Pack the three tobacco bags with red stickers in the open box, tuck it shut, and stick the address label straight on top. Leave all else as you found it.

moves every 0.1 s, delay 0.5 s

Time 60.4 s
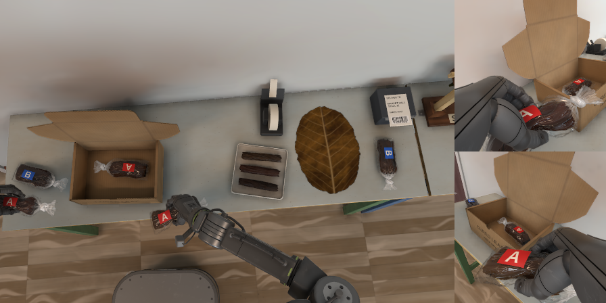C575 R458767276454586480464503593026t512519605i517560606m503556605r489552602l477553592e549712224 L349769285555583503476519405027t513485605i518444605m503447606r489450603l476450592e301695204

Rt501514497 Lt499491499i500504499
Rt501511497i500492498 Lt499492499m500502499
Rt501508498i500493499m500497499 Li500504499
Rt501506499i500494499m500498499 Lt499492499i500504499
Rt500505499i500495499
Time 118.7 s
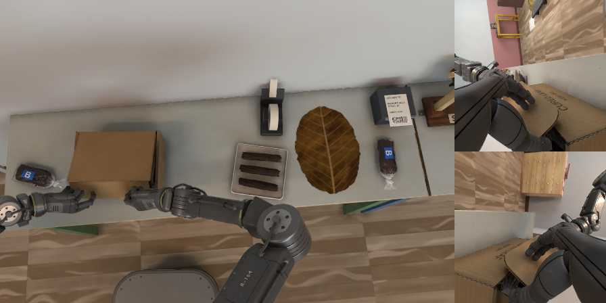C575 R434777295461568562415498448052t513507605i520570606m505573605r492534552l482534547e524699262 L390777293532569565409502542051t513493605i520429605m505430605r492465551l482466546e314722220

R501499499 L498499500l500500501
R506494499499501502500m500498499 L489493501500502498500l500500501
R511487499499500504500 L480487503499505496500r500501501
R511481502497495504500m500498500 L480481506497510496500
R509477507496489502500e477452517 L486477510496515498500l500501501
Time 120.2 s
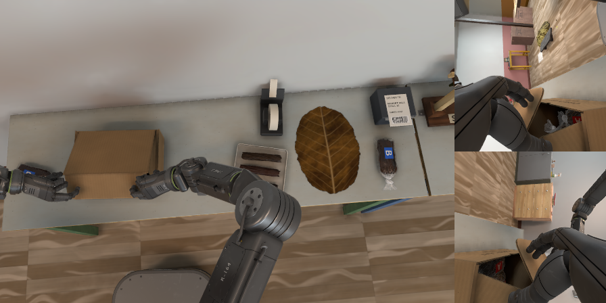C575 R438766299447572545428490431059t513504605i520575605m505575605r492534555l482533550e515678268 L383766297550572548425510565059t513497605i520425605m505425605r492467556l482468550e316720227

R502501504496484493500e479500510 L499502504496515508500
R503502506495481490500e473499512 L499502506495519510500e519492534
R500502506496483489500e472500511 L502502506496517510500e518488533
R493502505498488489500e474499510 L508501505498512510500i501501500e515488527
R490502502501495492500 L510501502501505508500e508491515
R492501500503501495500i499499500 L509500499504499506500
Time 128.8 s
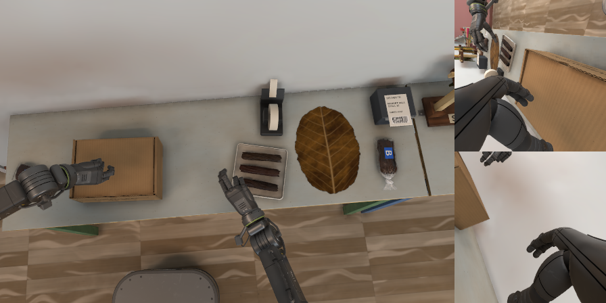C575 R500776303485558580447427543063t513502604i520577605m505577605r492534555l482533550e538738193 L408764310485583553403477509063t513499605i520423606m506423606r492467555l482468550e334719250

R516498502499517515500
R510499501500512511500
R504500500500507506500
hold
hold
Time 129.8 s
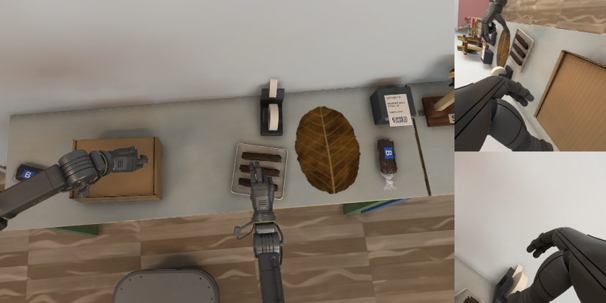C575 R515776307493557582495418557063t513502604i520577605m505577605r492534555l482533550e523750186 L425762315484586548402479504063t513499605i520423606m506423606r492467555l482468550e347721257

L498500500
hold
hold
L499499499
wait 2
B500498500
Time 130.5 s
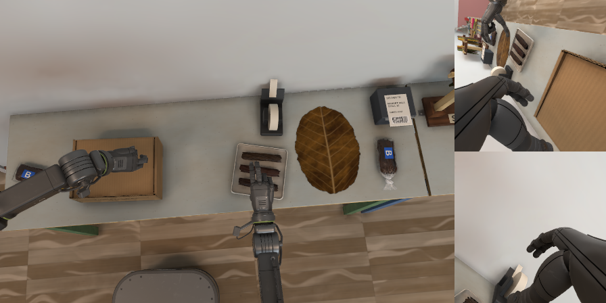C575 R514776306494557582495418557063t513502604i520577605m505577605r492534555l482533550e523750186 L425762315484586548402479504063t513499605i520423606m506423606r492467555l482468550e347721257

B502493500
B504485500
B506477500
B507469500
B509462500
B511456500
R501500499 B513451499
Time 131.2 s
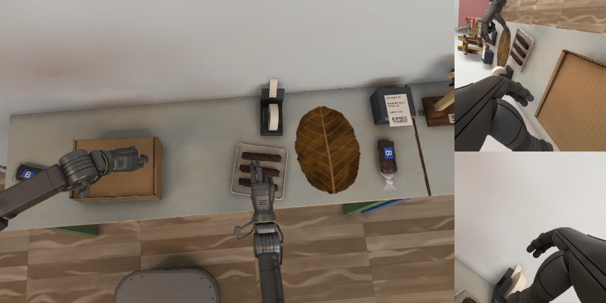C575 R516775307494557582495418557063t513502604i520577605m505577605r492534555l482533550e526750187 L427762316484586549402479504063t513499605i520423606m506423606r492467555l482468550e350721258

B514445499
B515441500
B515438500
B516435499
B516434499
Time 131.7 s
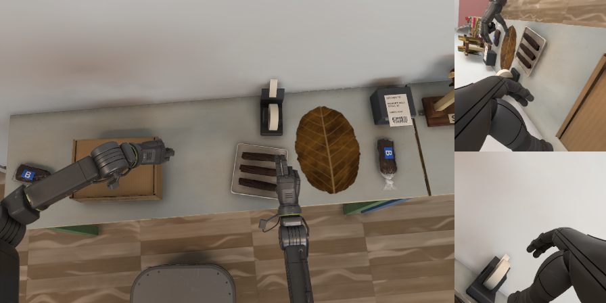C575 R538775313494557582495418557063t513502604i520577605m505577605r492534555l482533550e547750193 L449762322484586549402479504063t513499605i520423606m506423606r492467555l482468550e371721264

B517433500
B517434500
B516435500
B515438499
B515441499
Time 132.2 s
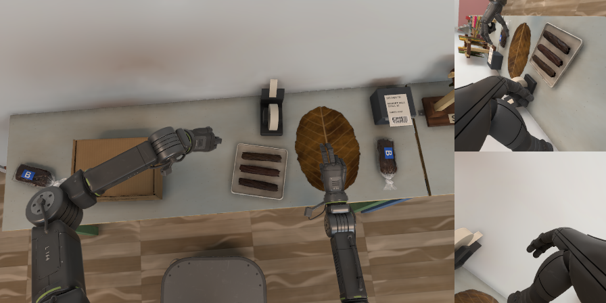C575 R572776322494557582496418557063t513502604i520577605m505577605r492534555l482533550e581750202 L483762331484586549402479504063t513499605i520423606m506423606r492467555l482468550e405721274

B514445500
B512450500
B511456500
B509463500
B507470500
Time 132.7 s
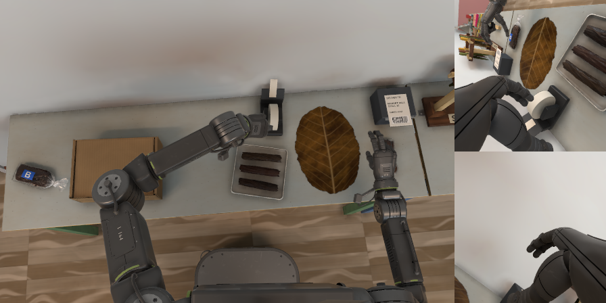C575 R607776332494557582496418557063t513502604i520577605m505577605r492534555l482533550e615750211 L518762340484586549402479504063t513499605i520423606m506423606r492467555l482468550e439721283

B506477500
B504485500
B502493500
hold
hold
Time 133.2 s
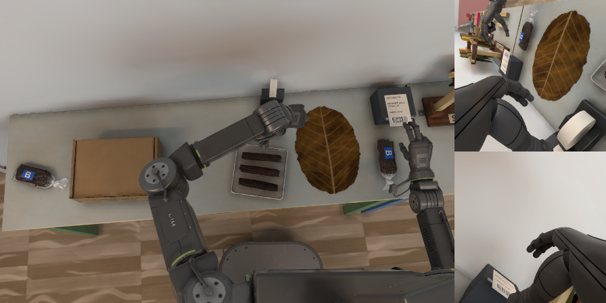C575 R629776338494558582496418557063t513502604i520577605m505577605r492534555l482533550e637750217 L540762347484586548402479504063t513499605i520423606m506423606r492467555l482468550e461721289

hold
hold
R500512502500499500500t500502500i500498500m500499500l501499501
R498524505500498500500t500508500i500493500m500493500
R496532510t500513500i500488500m500488500
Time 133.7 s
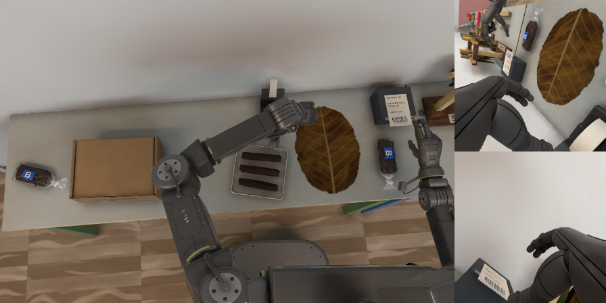C575 R633776339494557582495418557063t513502604i520577605m505577605r492534555l482533550e641750219 L543762348484586549402479504063t513499605i520423606m506423606r492467555l482468550e465721290

R496532514t500513500i500488500m500488500
R497525518500499500500t500511500i500488500m500488500
R498516520t500503500i500498500m500495500
R498508521t500508499i499495500m500495499r500500499l500500499
R498503520t500499500i500498500m500498500r500501500
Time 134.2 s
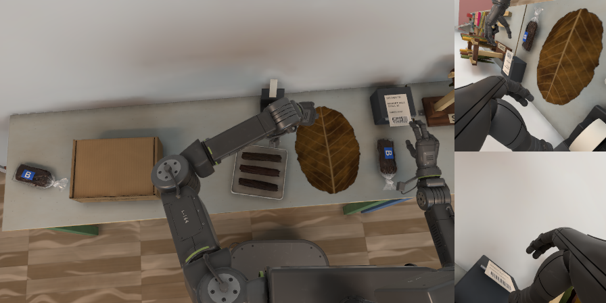C575 R632782340493557582495418557049t513509604i520570605m505571605r492533555l482533550e642750222 L544762348484586549402479504063t513499605i520423606m506423606r492467555l482468550e466721290

R498500514t500503500i500496500m500496500
Rt501509498i500495499m500495499
Rt502524493i499488497m499489496r500500498l500500498
Rt500499500i500499500m500500501r500499500l500500501
Rt499492502i500504501l500500501
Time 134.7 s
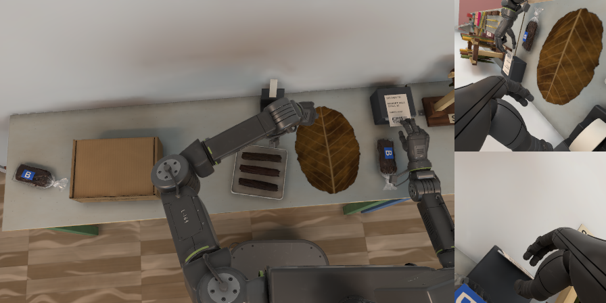C575 R631789349492557582494418557026t513520604i520559605m505559605r492534555l482533550e640752233 L544762348484586549402479504063t513499605i520423606m506423606r492467555l482468550e466721290

Rm501505502r500500501
Rt499500501i500497500m500495500
Rt500504501i500496500m500494500
Ri500496500m500495500
Rt500504500i500496500m500495500
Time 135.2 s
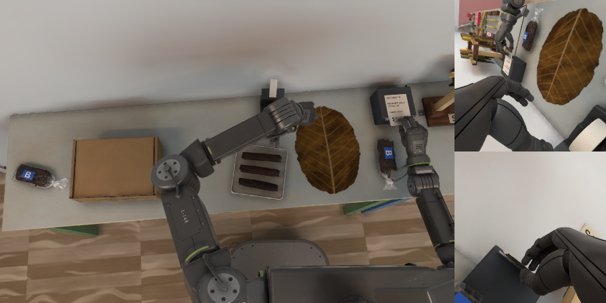C575 R631789351492557581494418557015t513527603i520554605m505555605r492533555l482533550e640752235 L544762348484586549402479504063t513499605i520423606m506423606r492467555l482468550e466721290

Rt500505500i500496500m500495500
Rt500505500i500496500m500494500
Rt500505500i500496500m500494500
Rt500506499i500496500m500499499
Rt500502499i500495500
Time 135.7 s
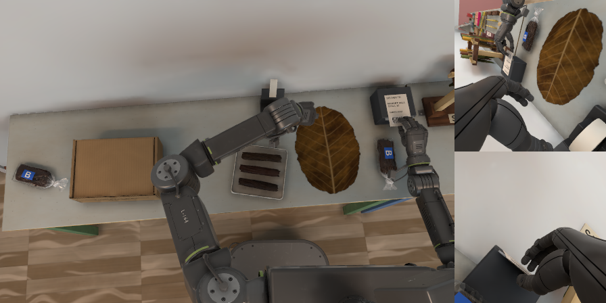C575 R631789351492557581494418557010t513528605i520551605m505549606r492534555l482533550e640752235 L544762348484586549402479504063t513499605i520423606m506423606r492467555l482468550e466721290

Rt500503499i500497500m500496498
Rt501516494i498494497m499489496r500500499l500500499
Rt504530485i497489493m498485492r500500497l501500498
Rt505537478i496485491m498481488
Rt505533481m497480488r500500498l501500498
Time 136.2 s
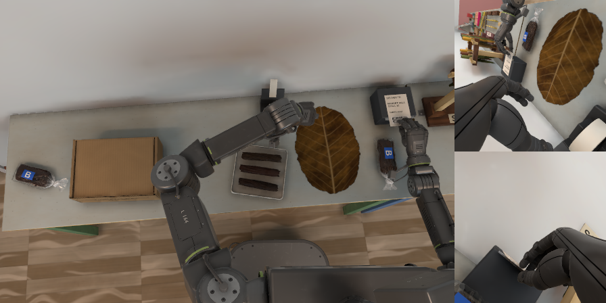C575 R631789351492557582494418557002t513531605i520546606m506546606r492534555l482533550e640752235 L544762348484586549402479504063t513499605i520423606m506423606r492467555l482468550e466721290

Rt505532481i496484492m497479487r500500498l500500498
Rt505532480r500500498l500500498
R499498502r500500498l500500498
R499489508r500500498
R499480513t505531481r500500498l500501498
